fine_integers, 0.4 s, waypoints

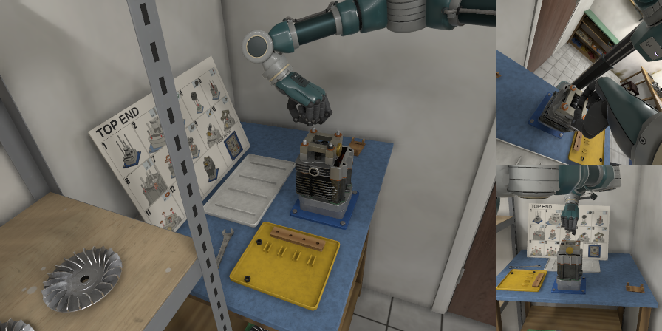R 533 -228 1030, -6 0 -100, -100 2 6, 2, tips 18 34 107, 18 57 107, 7 44 67, -10 42 60, -21 40 55. Base. Camera 307 493 1443, 41 -72 -57, -90 -43 -10
53311,-22813,103033,21672,-22068,-626,207,1800,3359,10697,1849,5729,10746,670,4402,6748,-1034,4157,6012,-2117,4030,5463,0,0,0

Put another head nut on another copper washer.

53081,-24809,102264,21669,-22068,-623,0,1858,3701,10502,1932,5457,10626,664,4406,6728,-1043,4157,6004,-2066,4033,5476,0,-16,0
